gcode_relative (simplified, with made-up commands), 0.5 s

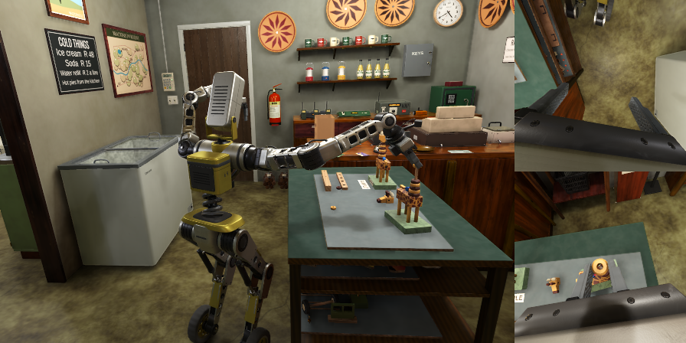R 164 -808 276, 32 -53 -79, -86 -52 0, 28. L 448 191 368, 0 0 -100, 0 100 0, 110. Base. Camera -1117 -907 635, 81 50 -30, 52 -86 -5

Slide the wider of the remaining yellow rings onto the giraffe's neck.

T1 G91 G1 X0.0 Y-0.2 Z-41.4 A0.0 B0.0 C0.0 S22.5
